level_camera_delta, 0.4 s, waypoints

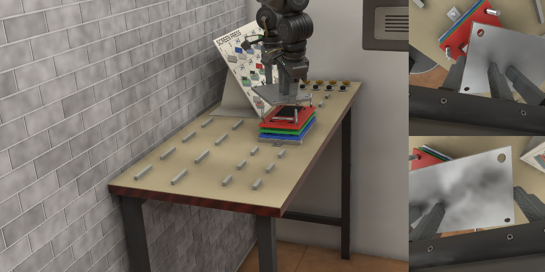R 185 431 1575, 1 100 -5, -22 5 97, 110. L 207 432 1453, -6 96 27, -22 -28 94, 38. Base. Camera 569, -3 35 94, 100 9 0

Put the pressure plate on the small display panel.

R521499484498533500499 L486498499503534501497
